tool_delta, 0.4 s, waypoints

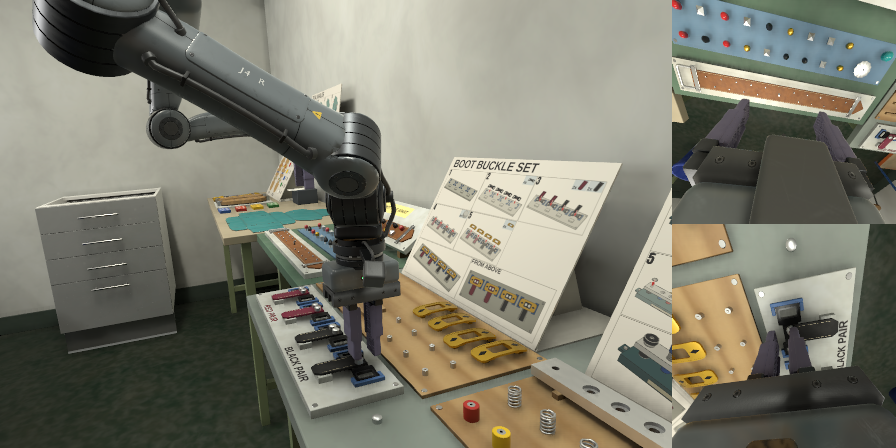R 20 287 556, -1 100 -1, -95 -1 -32, 17. L -103 129 1283, 0 100 0, 33 0 -94, 94. Base. Camera 1130, -1 20 98, 100 7 0

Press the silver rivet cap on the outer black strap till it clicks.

R515505493501500500504 L500499499500500500500 B500500500
